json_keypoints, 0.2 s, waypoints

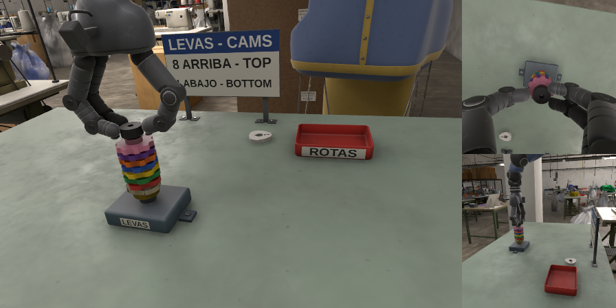R 886 -74 146, 0 0 -100, 38 -92 0, 30, tips 0 -27 158, 15 24 160, -15 28 160. Camera 1140 293 315, -70 -54 -46, -58 81 -8
{"arm": {"points": [885.6, -74.4, 265.7, 876.0, -50.8, 145.8, 895.3, -97.3, 145.7], "thumb": [0.0, -26.9, 158.1], "index": [15.2, 23.7, 159.8], "middle": [-15.2, 28.0, 160.5]}}

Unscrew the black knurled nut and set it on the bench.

{"arm": {"points": [885.4, -75.0, 265.2, 888.1, -48.3, 145.3, 882.8, -100.8, 145.1], "thumb": [0.0, -28.5, 158.2], "index": [15.2, 24.3, 159.3], "middle": [-15.2, 28.4, 160.3]}}
